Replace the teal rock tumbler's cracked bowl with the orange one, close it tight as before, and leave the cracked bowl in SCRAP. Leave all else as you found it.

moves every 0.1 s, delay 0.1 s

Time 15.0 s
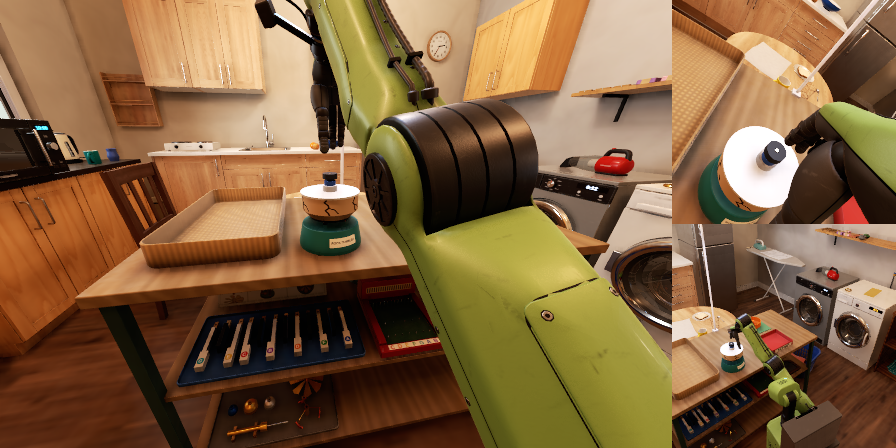C522 R496505364500600500501500600096t515488623i521606624m504606625r487607622e519507292 E501522

hold
R500499500
R500496500e500497500
R500493500e500493500
R500490500e500490500
R500487500e500487500
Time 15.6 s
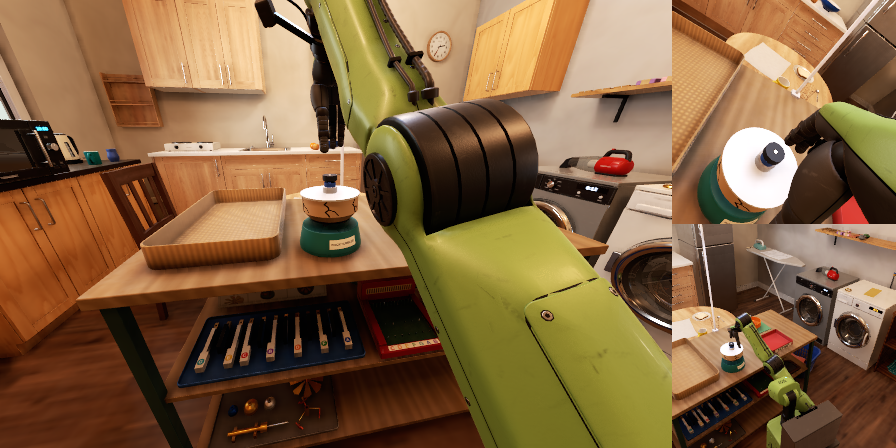C522 R496505364500600500501500600096t515488623i521606624m504606625r487607622e519507292 E501522

R500483500e500483500
R500480500e500480500
R500478500e500478499
R500475501e500476498
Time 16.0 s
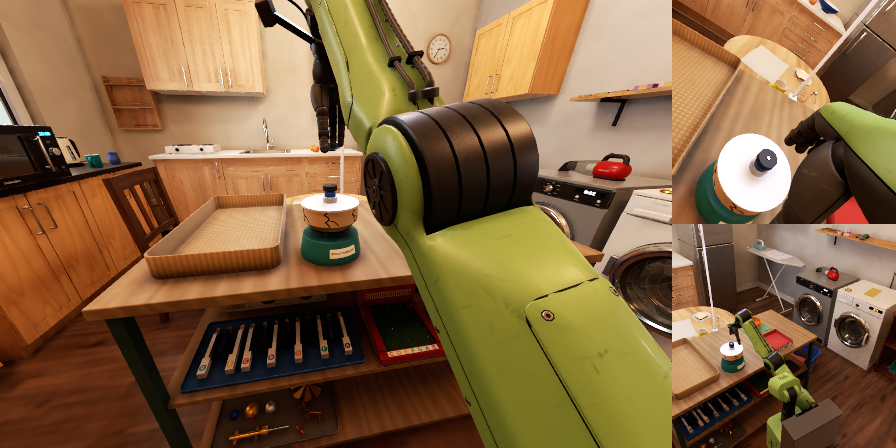C522 R496505364500600500501500600096t515488623i521606624m504606625r487607622e520507292 E501522

R500472501e500474496
R499474500e500475497
R499475500e500476498
R499477501e500478500
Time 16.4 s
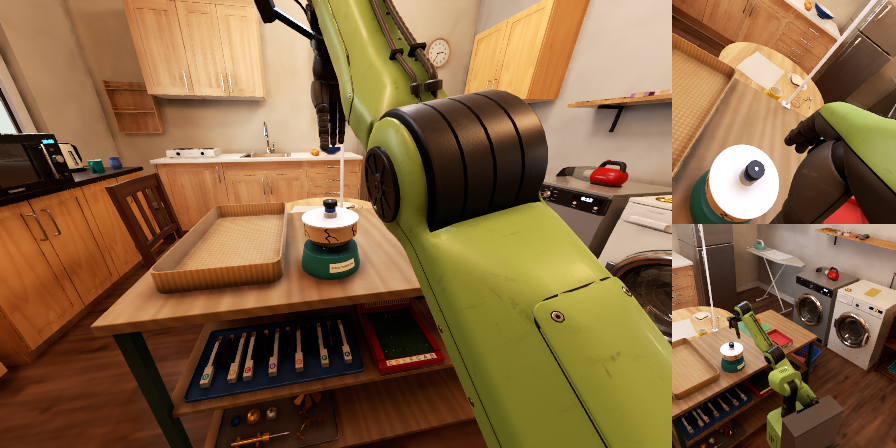C522 R496504364500600501502499600096t515488623i521606624m504606625r487607622e520506291 E501522

R500476502e500478500
R500477501e500478500
R500477501e500478500
R499477501e500478500
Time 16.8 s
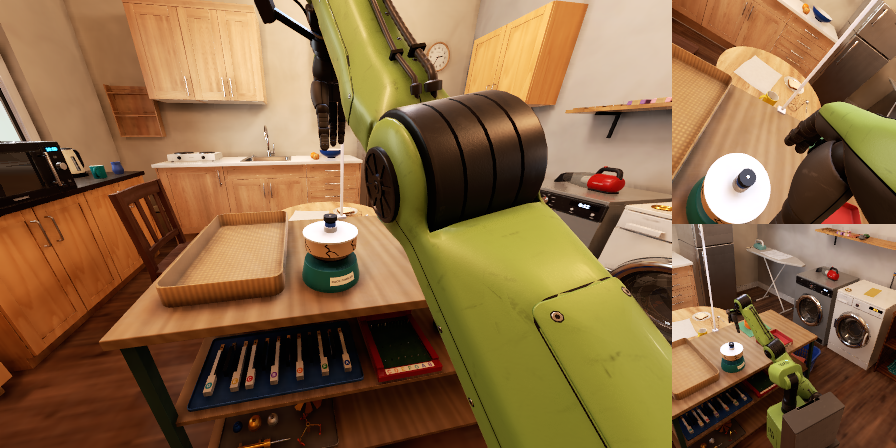C522 R496504364500600501502499600096t515488623i521606624m504606625r487607622e520506291 E501522

R499476501e500477499
R499476501e500477499
R499476501e500477499
R500476501e500477499
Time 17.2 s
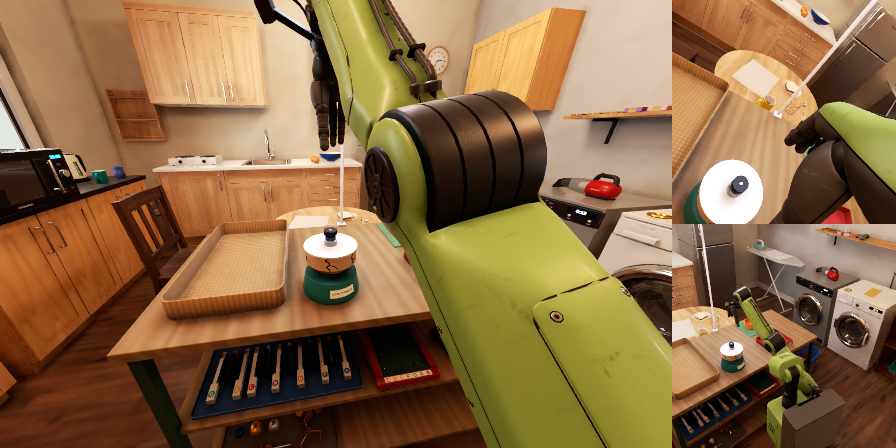C522 R496504364500600501502499600096t515488623i521606624m504606625r487607622e520506291 E501522

R500475501e500477499
R500475501e500477499
R499477501e500478500
R499477501e500478500
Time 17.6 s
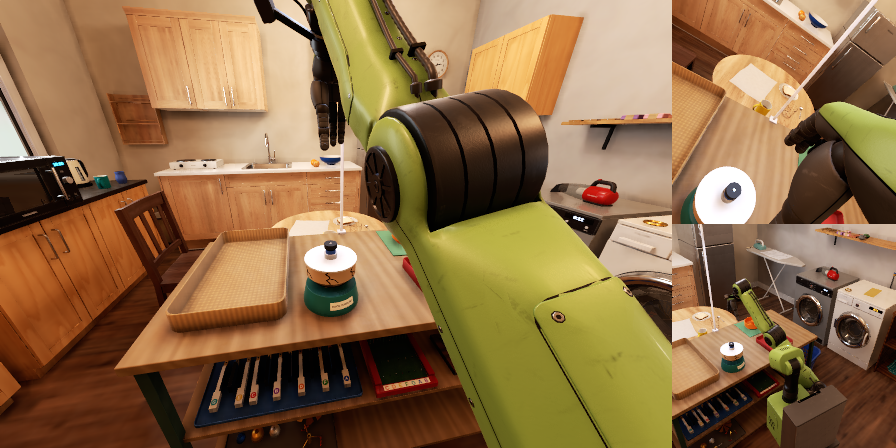C522 R496504364500600501502499600096t515488623i521606624m504606625r487607622e520506291 E501522

R499476501e500478500
R500475501e500477499
R500476501e500477499
R500476501e500477500
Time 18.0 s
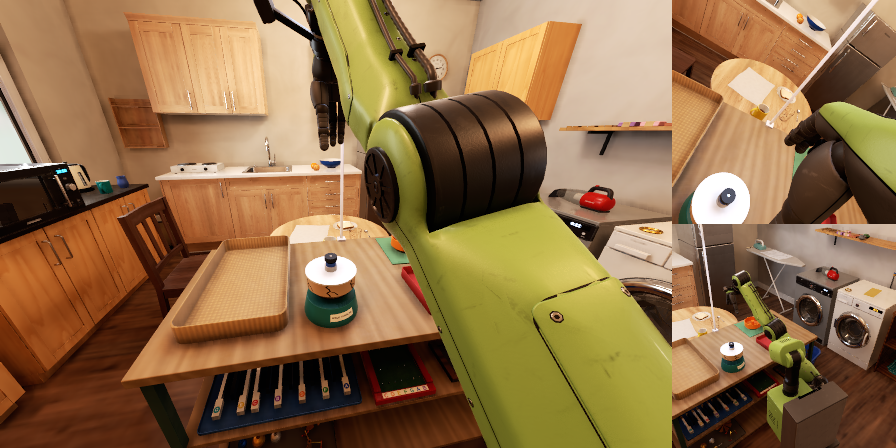C522 R496504364500600501502499600096t515488623i521606624m504606625r487607622e520506291 E501522

R499476501e500478500
R499477501e500478500
R499476501e500477499
R500476501e500478500
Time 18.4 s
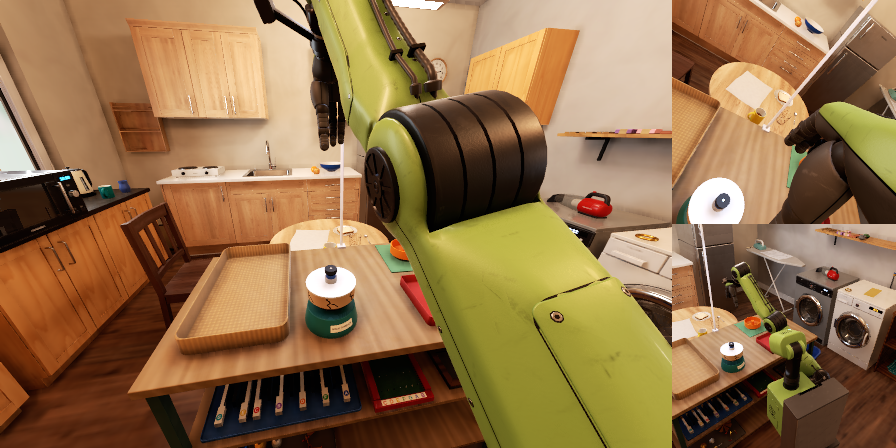C522 R496504364500600501502499600096t515488623i521606624m504606625r487607622e520506291 E501522

R500476500e500478500
R500476501e500478500
R499475501e500477499
R499475501e500477499
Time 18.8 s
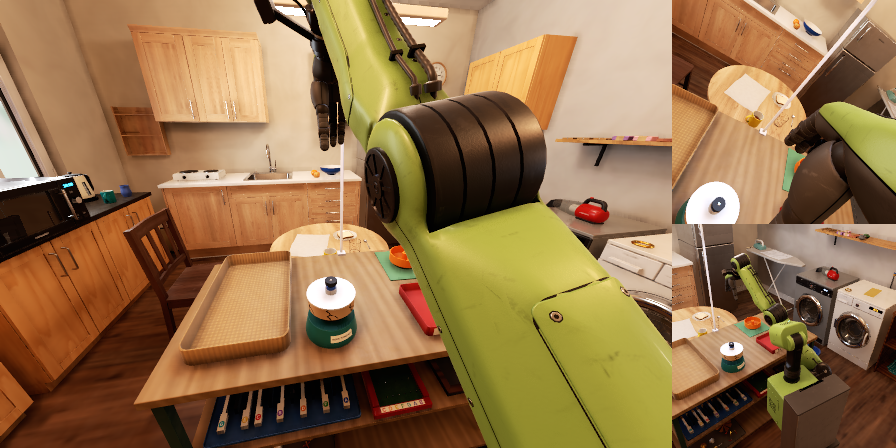C522 R496504364500600501502499600096t515488623i521606624m504606625r487607622e520507291 E501522

R499476501e500477499
R500477501e500478500
R500477501e500478500
R500479501e500479501
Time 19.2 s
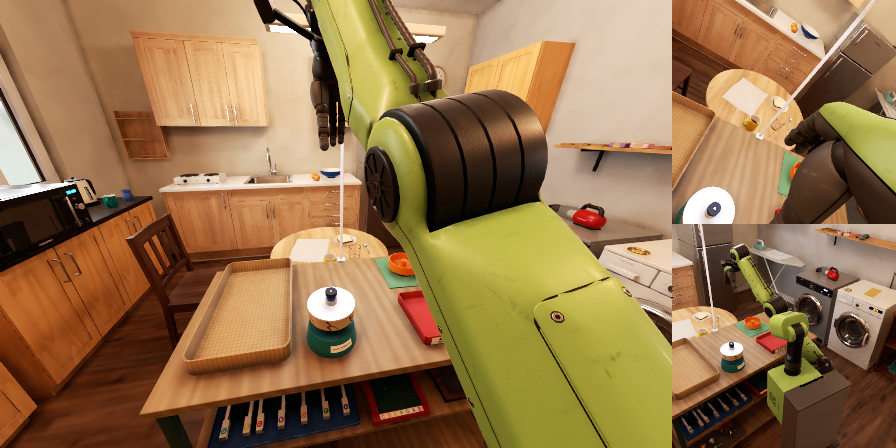C522 R496504364500600501502499600096t515488623i521606624m504606625r487607622e520506291 E501522

R499481501e500481503
R499484501e500484503
R500488500e500488501
R500492499e500492500
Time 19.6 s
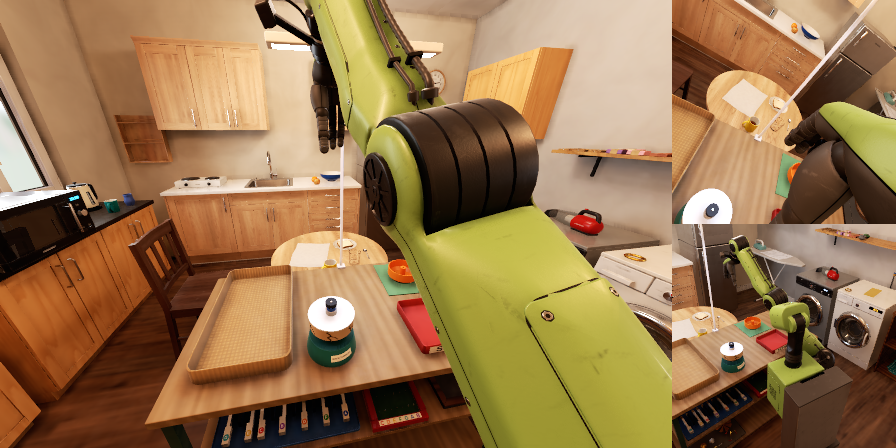C522 R496506364500600500501500600096t515488623i521606624m504606625r487607622e519507292 E501522

R500495499e500495500
R500497500
hold
hold
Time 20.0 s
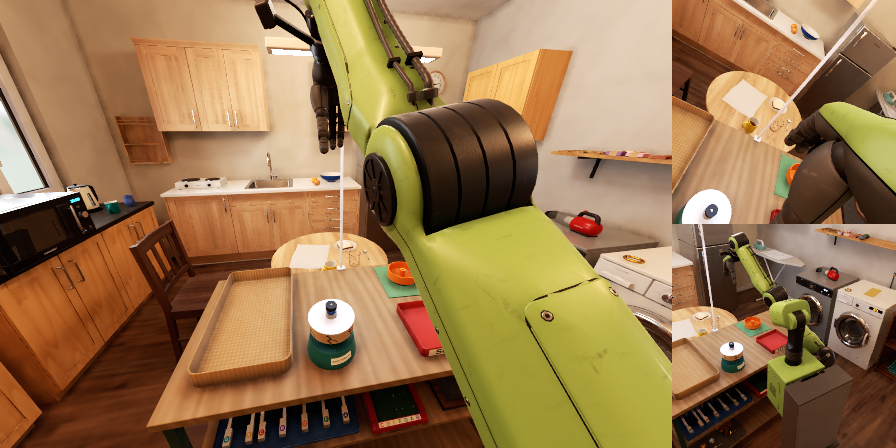C522 R496505364500600500501500600096t515488623i521606624m504606625r487607622e519507292 E501522

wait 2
Ri501500500r500487501
Ri502500500m501500500r500460494
Ri502500500m502500500r502439468
Rm502500500r503449451
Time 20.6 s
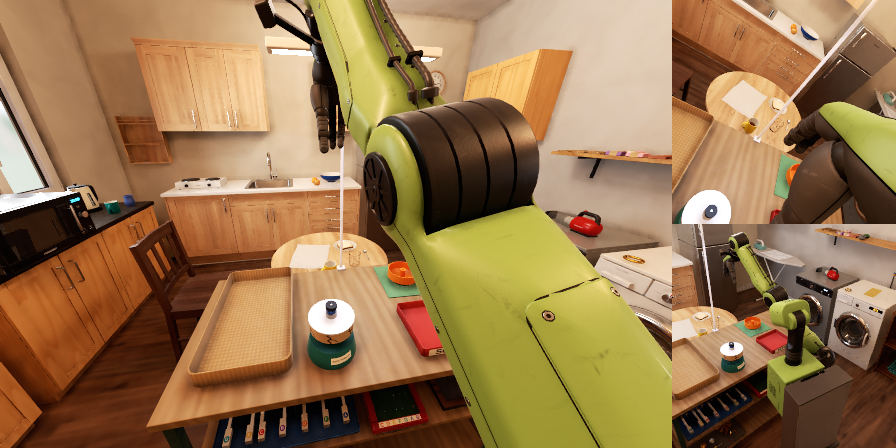C522 R496505364500600500501500600096t515488623i522605624m504606625r487578620e519507292 E501522

Rr503476453
hold
hold
R502508505499499500500t500501501i501497501m500498500
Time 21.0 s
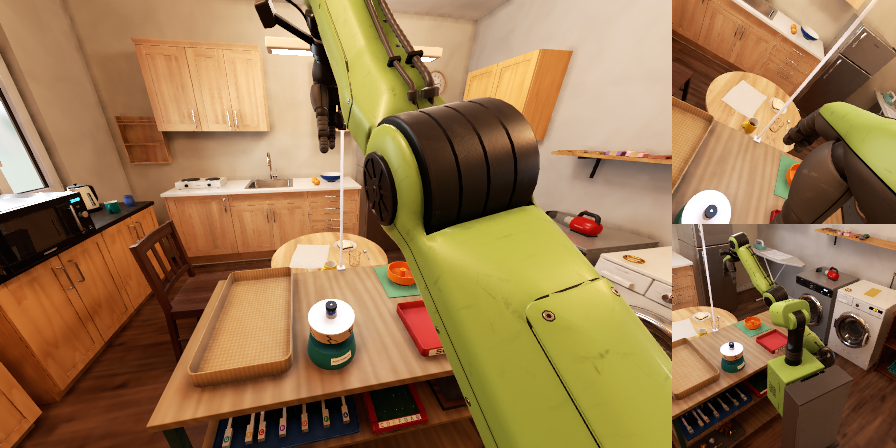C522 R496505364500600500501500600096t515488623i523606624m506606625r490540568e519507292 E501522

R503518511498497501500t500510501i500487501m500490500r500500499
R506531518497495502500t500513501i500485501m500488500
R508540522497495502500t500514501i500488500m500488500
R510545522498495502500i500497500m500489500
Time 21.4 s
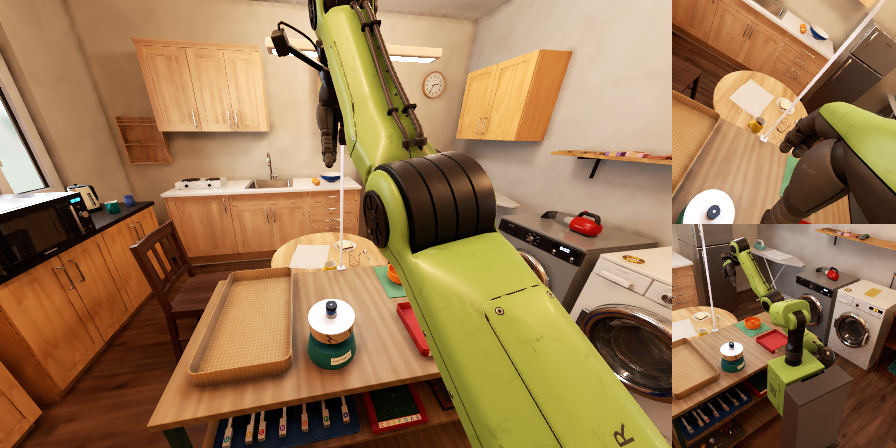C522 R498517371498600497495503600078t515500626i523590626m506594625r490540566e521521303 E501522

R510545519499495502500i500496500m500495500
R510546516500495501500t500503498m500495500
R510547515500495501500t500501500i500496500m500496500
R510548513500495501500t500513500i500491500m500490499r500500497
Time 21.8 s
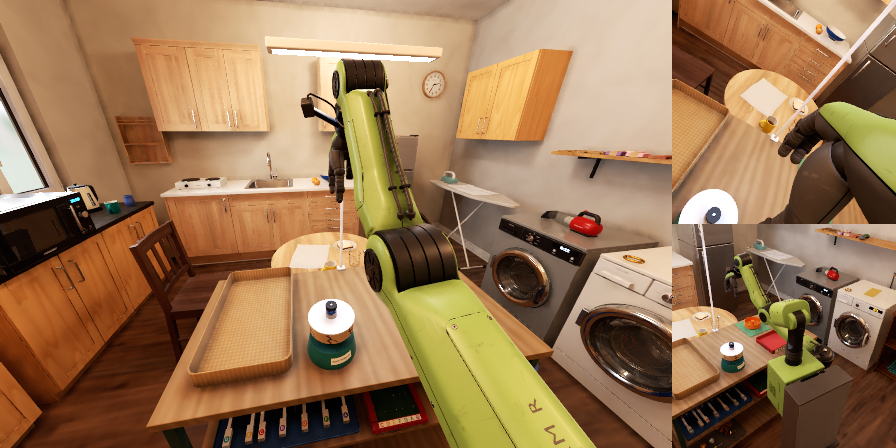C522 R502535378496600496489503599067t515505624i523587626m506588625r490540566e523538311 E501522

R510548510500496501500t500505500i500498500m500498500r500500499
R512548506501496500500t500499500i500502500m500502500r500500501
R513548502501496500500t500495500
R513549499501497500500
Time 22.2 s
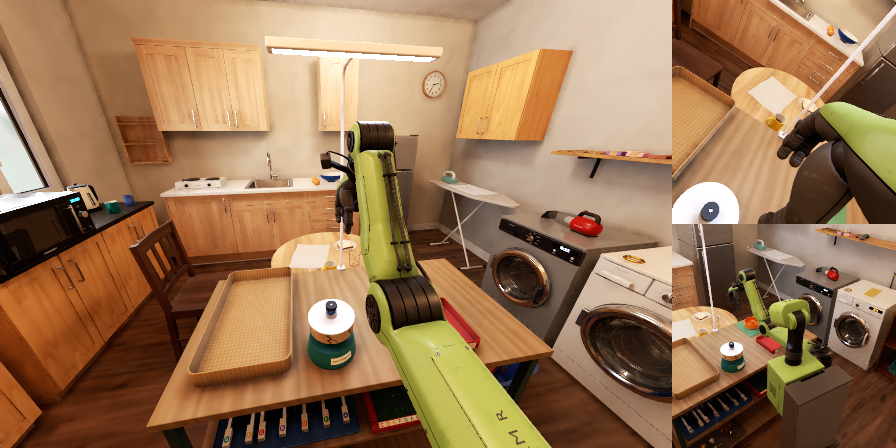C522 R507556381496600497482502598060t515510625i523585626m506585625r490540566e525560315 E501522

R512549496501497500500
R512548494
R513547492500498499500
R514547491500498498500
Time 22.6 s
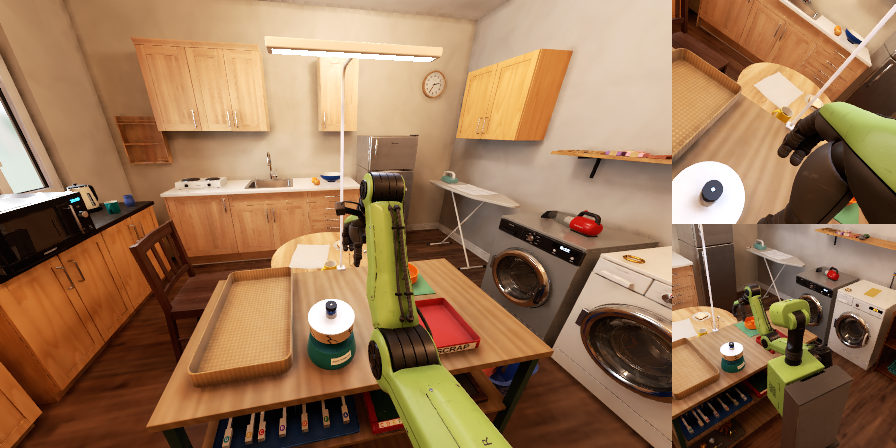C522 R512577380496600498479501598063t515508625i523586626m506586625r490540566e527582313 E501522

R513547491500498498500
R512547491501498498500
R511543491501498498500
R509534492
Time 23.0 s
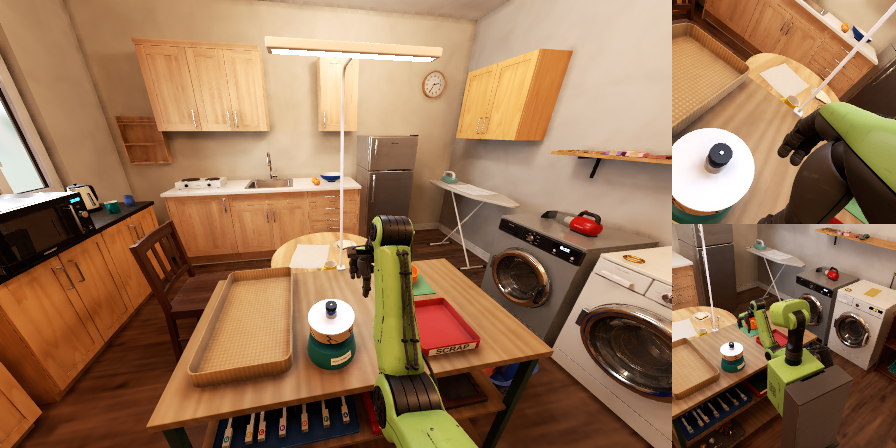C522 R518597376498600500476500597063t515508625i523586626m506586625r490540566e529601306 E501522

R506524494500499499500
R503512497
hold
R500500500500500500500
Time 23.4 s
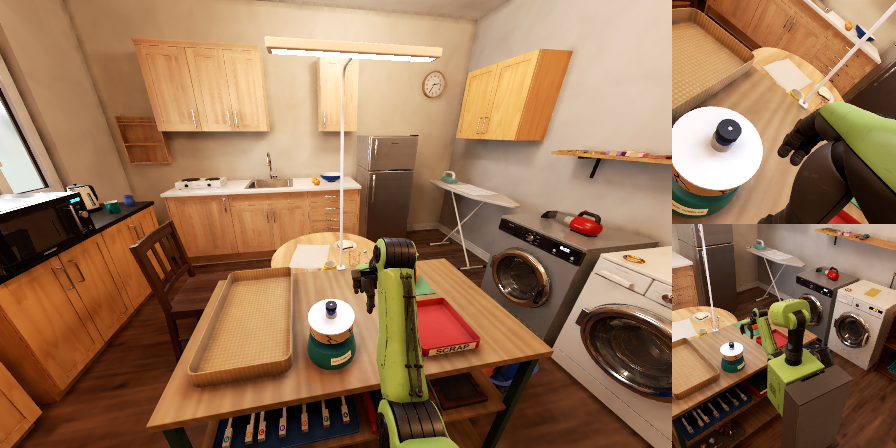C522 R520606374500600500475500597063t515508625i523586626m506586625r490540566e530610301 E501522

hold
E499502
E490519
E474549
E457580
E447597
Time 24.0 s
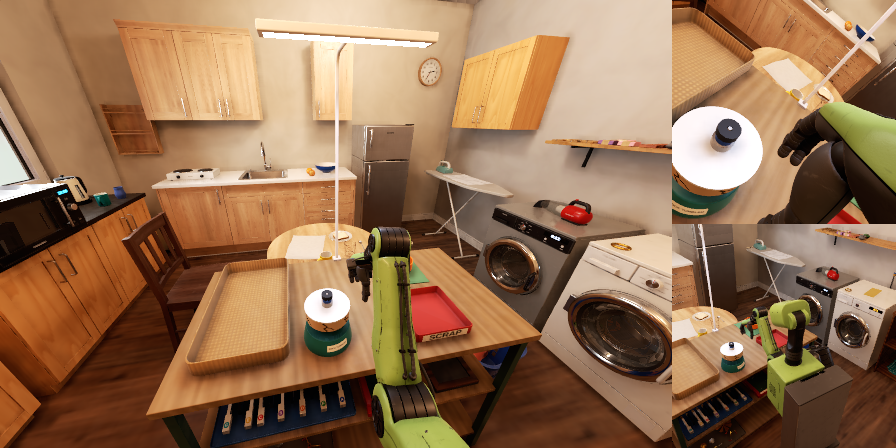C527 R515604374500600500471500596063t515508625i523586626m506586625r490540566e528608302 E499527

E449594
E463569
hold
hold
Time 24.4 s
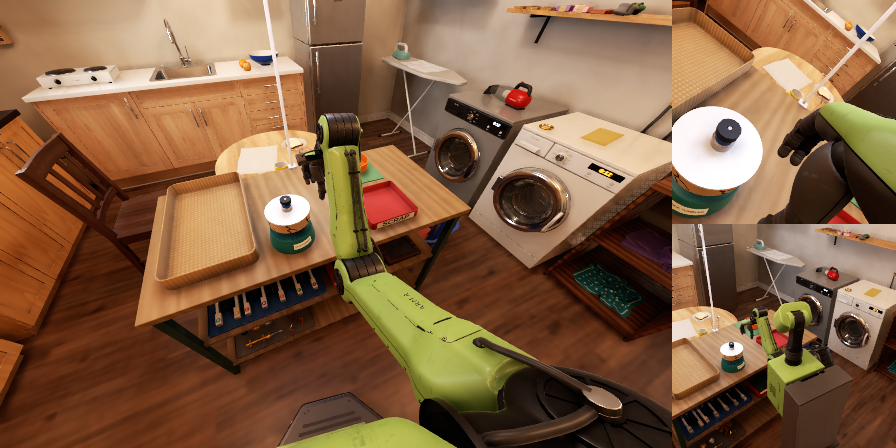C550 R482596378500600500451500587063t515508625i523586626m506586625r490540566e511600310 E486550

hold
hold
hold
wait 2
B500500498
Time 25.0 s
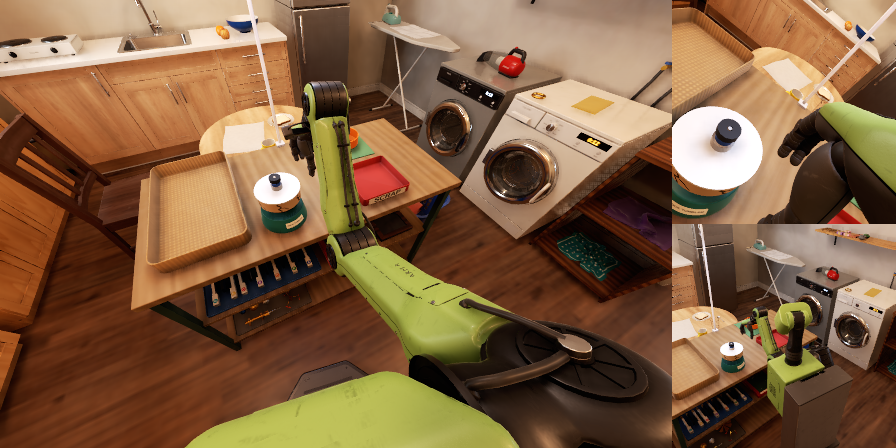C552 R480595378500600500449500586063t515508625i523586626m506586625r490540566e509599311 E485552

B500500492
B500500483
B500500474
R502500500 B500500466
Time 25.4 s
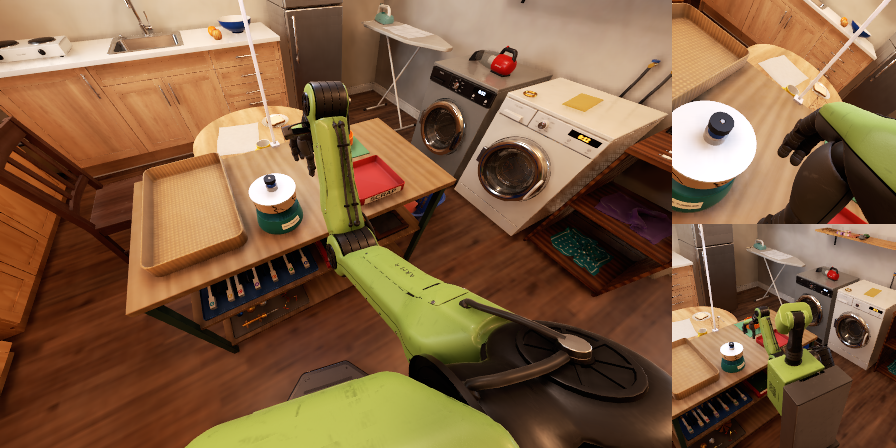C552 R480595378500600500449500586063t515508625i523586626m506586625r490540566e509599311 E485552

B500500459
B500500452
R500500500 B500500446
B500500439
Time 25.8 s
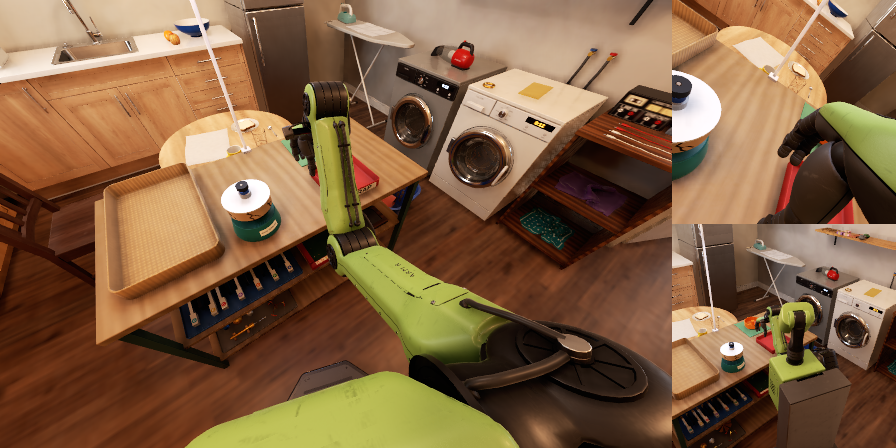C552 R480595378500600500450500586063t515508625i523586626m506586625r490540566e508599311 E485552

B500500434
R501499500 B500500429
B500500425
R501500500500501500500 B500500422
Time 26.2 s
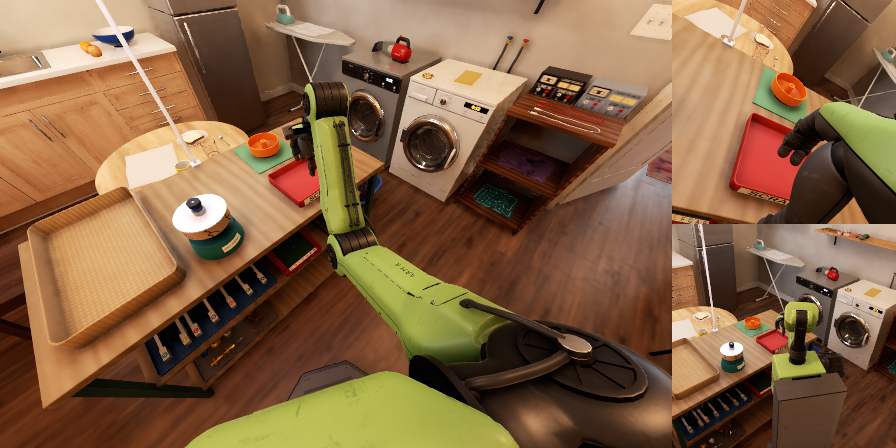C552 R480595378500600500450500586063t515508625i523586626m506586625r490540566e507599311 E485552

B500500419
R501500500500500500500 B500500418
B500500417
B500500417
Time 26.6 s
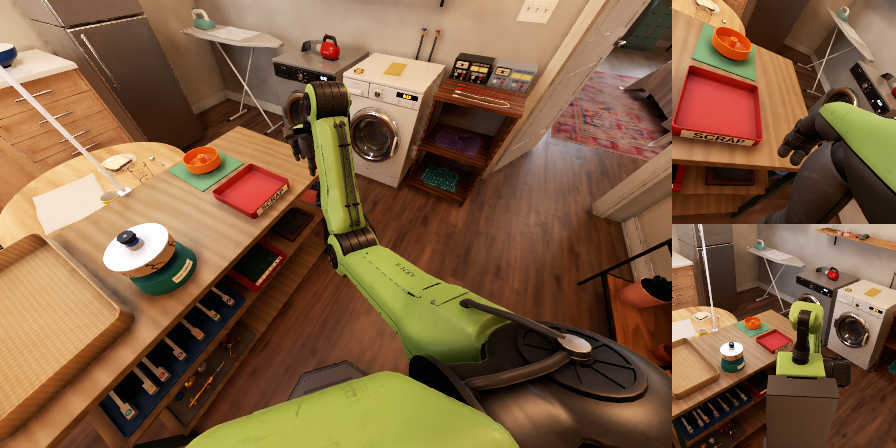C552 R481595378500600500450500587063t515508625i523586626m506586625r490540566e507599311 E485552

B500500417
B500500420
B500500422
B500500426
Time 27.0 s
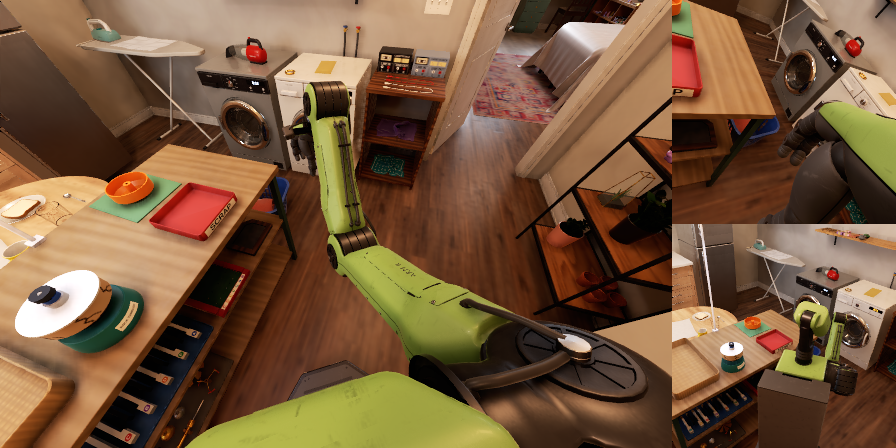C552 R481595378500600500450500587063t515508625i523586626m506586625r490540566e507599311 E485552

B500500430
R499500500 B500500435
B500500441
B500500447
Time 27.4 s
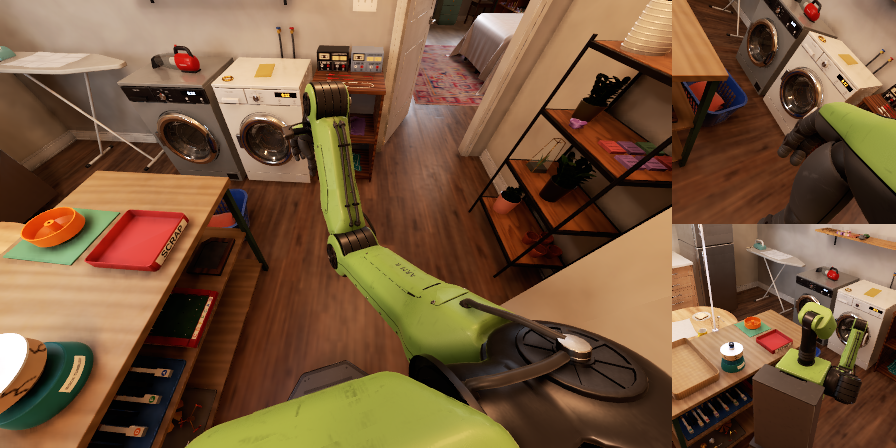C552 R480595378500600500450500587063t515508625i523586626m506586625r490540566e507599311 E485552

B500500454
B500500461
B500500469
R499500500 B500500476
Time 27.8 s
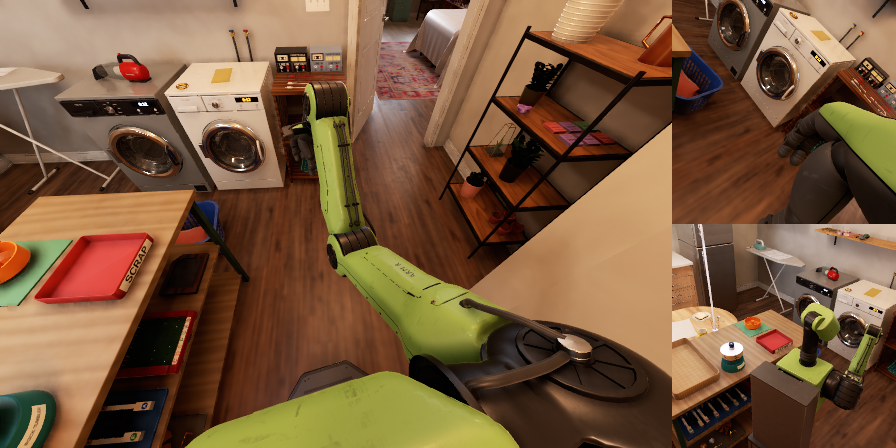C552 R480595378500600500450500587063t515508625i523586626m506586625r490540566e508599311 E485552

B500500485
R499500500 B500500493
hold
hold
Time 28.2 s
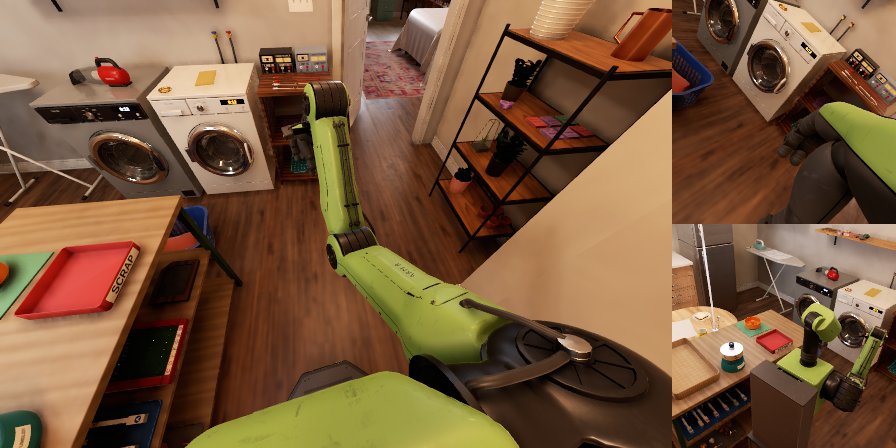C552 R480595378500600500450500587063t515508625i523586626m506586625r490540566e509599311 E485552

hold
B505500500
B516500500
B529500500
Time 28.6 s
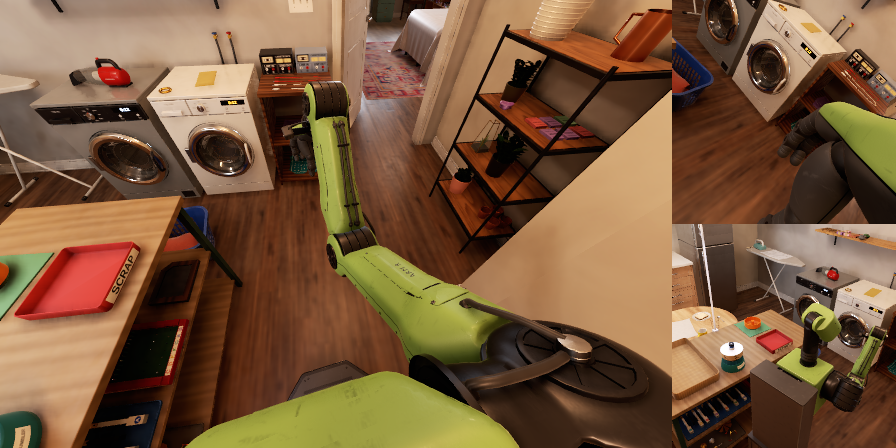C552 R480595378500600500450500587063t515508625i523586626m506586625r490540566e509599311 E485552

B541500500
B551500500
B558500500
B563500500
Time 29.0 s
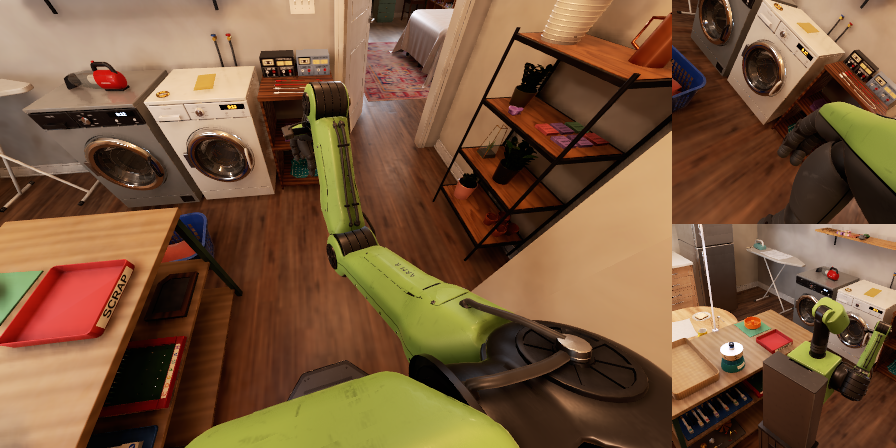C552 R480595378500600500450500587063t515508625i523586626m506586625r490540566e510599308 E485552

B564500499
B562500499
B556500500
B548500500
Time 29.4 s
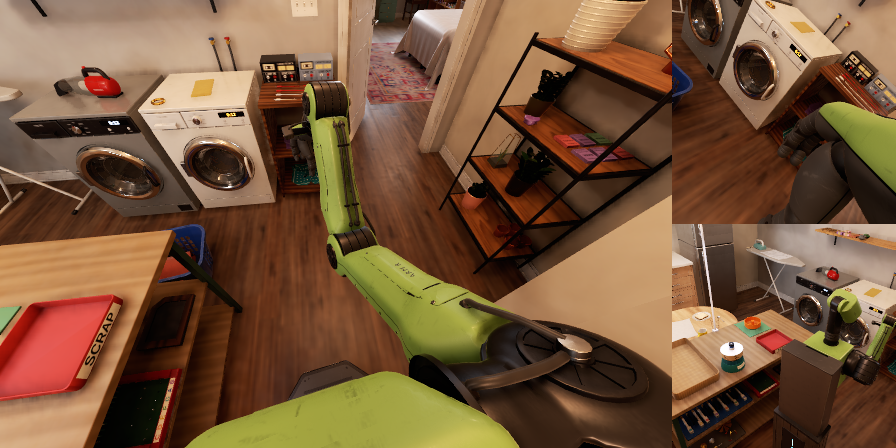C552 R480595378500600500450500587063t515508625i523586626m506586625r490540566e510599307 E485552

B539500500
B527500500
B514500500
B503500502
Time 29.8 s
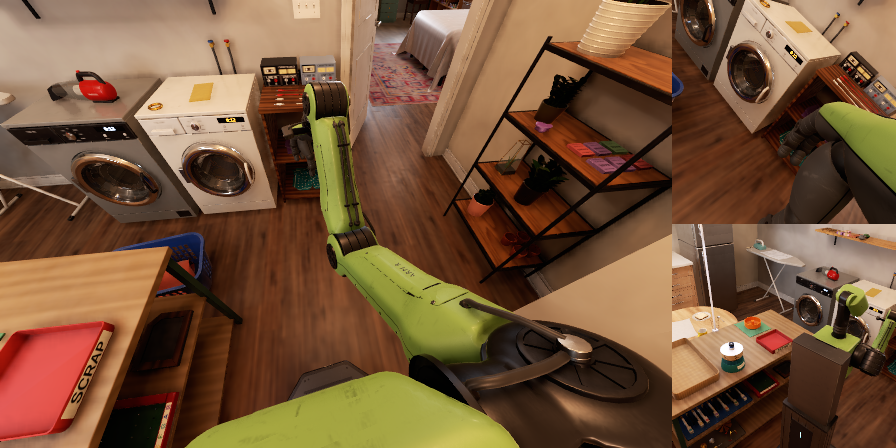C552 R480596378500600500450500587063t515508625i523586626m506586625r490540566e510599309 E485552

B499500506
B499500513
B500500519
B500500526
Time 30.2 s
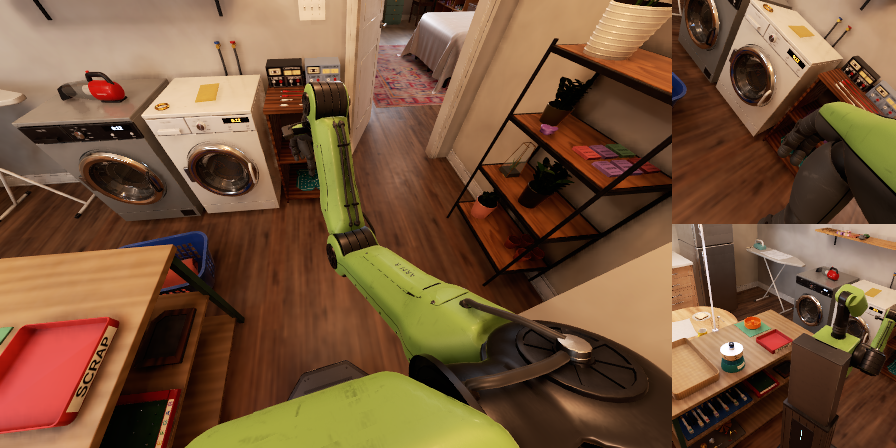C552 R480595378500600500450500587063t515508625i523586626m506586625r490540566e510599311 E485552

R499500500 B500500531
R499499499 B500500537
R499499499500500500500 B500500543
B500500548
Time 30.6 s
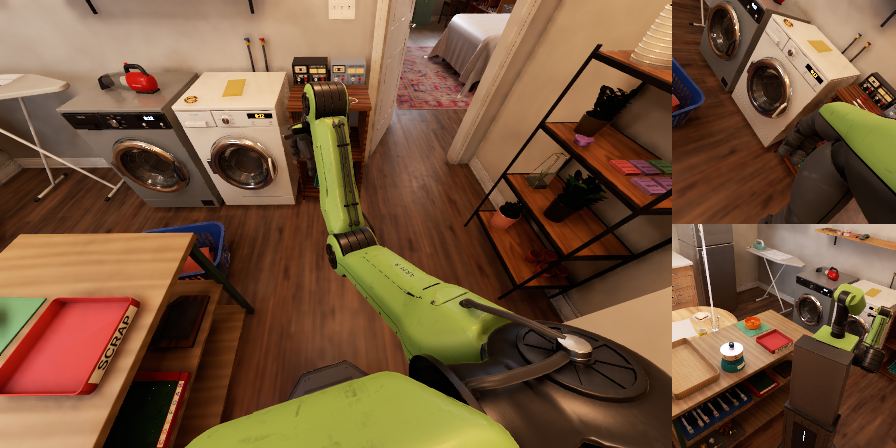C552 R480595378500600500450500586063t515508625i523586626m506586625r490540566e511599311 E485552

B500500553
R499500500 B500500557
B500500563
B500500567
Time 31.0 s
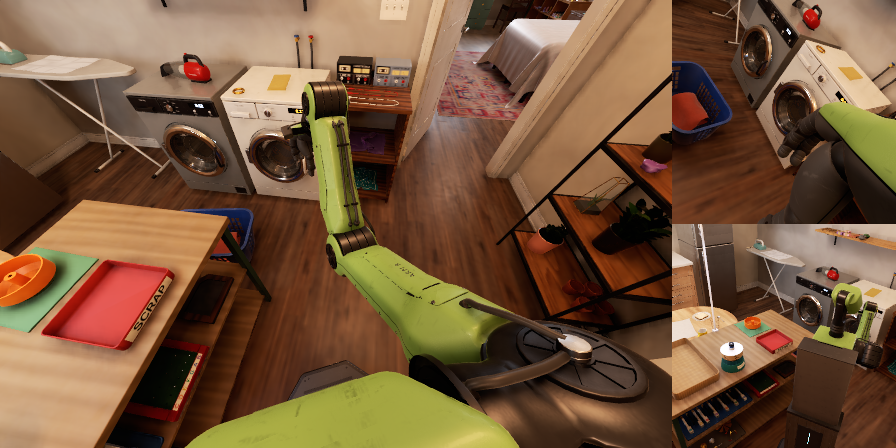C552 R479595378500600500450500586063t515508625i523586626m506586625r490540566e511599311 E485552

B500500570
B500500573
B500500576
B500500580
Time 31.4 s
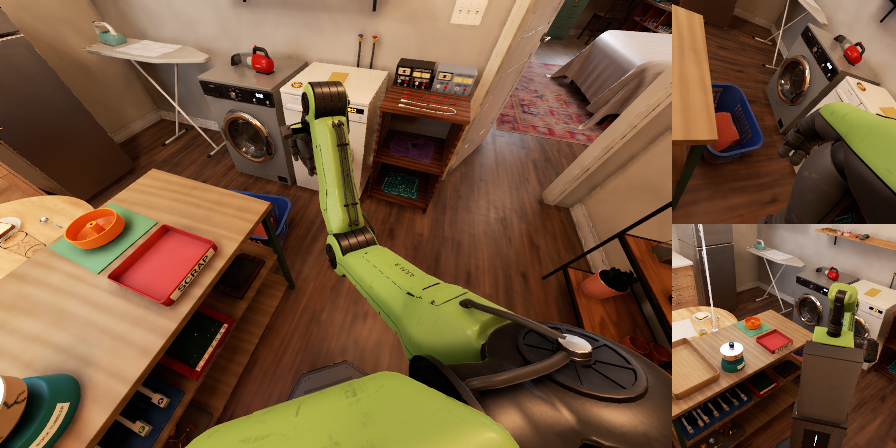C552 R479595378500600500450500586063t515508625i523586626m506586625r490540566e512599310 E485552

R499500499 B500500582
B500500583
B500500584
B500500586
